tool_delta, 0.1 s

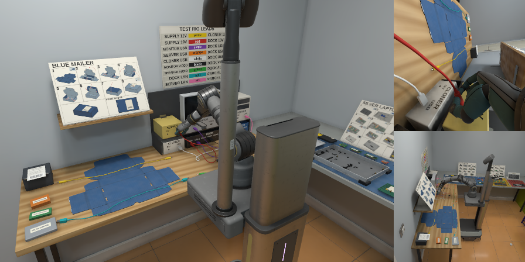R -107 627 1390, -28 82 50, -87 0 -50, 2, tips 15 29 90, 16 47 91, 5 38 51. Base. Camera 753, 0 40 92, 100 1 0

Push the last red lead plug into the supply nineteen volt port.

R501500500500500500499t501508497i502492495m500500501
